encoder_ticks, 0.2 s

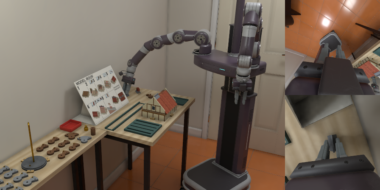R joints 59 91 5 43 35 38 82, 413 -613 35, 37 7 -93, 21 -98 0, 24. L joints 30 15 32 110 0 25 13, 331 344 259, -3 -2 -100, 68 -73 -1, 28. Torso joints 857. Base. Camera 1748 1300 948, -57 -73 -37, -79 62 0
2714,3088,2104,2534,2445,2484,2984,24,2391,2219,2408,3300,2049,2335,2196,28,857,0,0,2048

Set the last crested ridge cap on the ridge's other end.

2714,3091,2102,2531,2443,2486,2987,0,2391,2219,2408,3300,2049,2335,2196,28,857,0,0,2048
